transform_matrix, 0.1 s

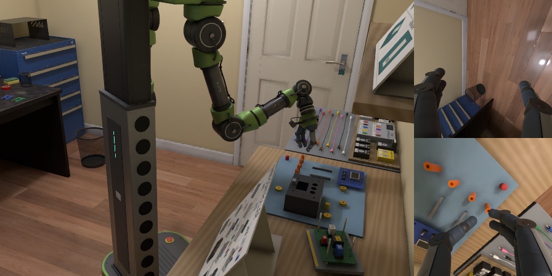R 501 -395 944, 7 2 -100, 26 97 4, 20, tips 0 -19 146, 12 18 146, -12 18 147. L 217 648 766, 54 41 -74, -62 -40 -67, 126, tips 0 75 145, 12 -74 147, -12 -74 147. Base. Camera -723 -1295 1620, 56 72 -41, 80 -60 3
right matrix: -0.964 0.257 0.075 0.501 0.258 0.966 0.017 -0.395 -0.068 0.035 -0.997 0.944; gripper: 0.020; thumb: 0.000 -0.019 0.146; index: 0.012 0.018 0.146; middle: -0.012 0.018 0.147
left matrix: 0.569 -0.624 0.536 0.217 -0.821 -0.398 0.408 0.648 -0.041 -0.672 -0.739 0.766; gripper: 0.126; thumb: 0.000 0.075 0.145; index: 0.012 -0.074 0.147; middle: -0.012 -0.074 0.147
base: 0.000 0.000 0.000

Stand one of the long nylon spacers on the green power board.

right matrix: -0.969 0.234 0.082 0.512 0.236 0.971 0.016 -0.381 -0.076 0.035 -0.996 0.921; thumb: 0.000 -0.019 0.145; middle: -0.012 0.018 0.146
left matrix: 0.569 -0.624 0.536 0.217 -0.822 -0.398 0.408 0.648 -0.041 -0.673 -0.739 0.767
